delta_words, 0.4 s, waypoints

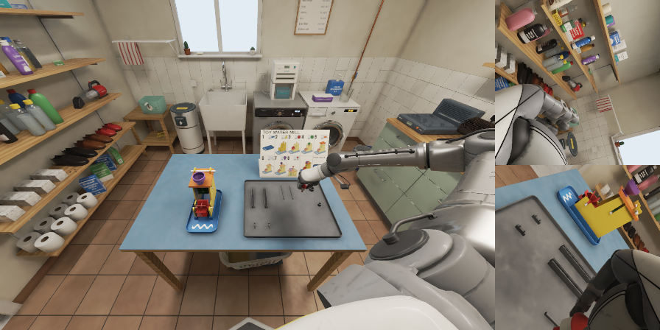R 274 613 542, 1 95 31, -100 1 0, 8, tips 16 32 134, 17 65 136, 7 47 69, -11 45 61. L -514 110 174, 34 -16 93, 89 -26 -37, 104, tips 9 10 133, 25 -112 135, 6 -113 135, -11 -113 131. Base. Head -26 41. Camera 1579, 0 65 76, 100 0 0

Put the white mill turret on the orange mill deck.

R left 97 up 38 away 6 tipaway 0 close 8t501507498i501492497m500501499r500501499 L right 0 tipaway 0 E501500
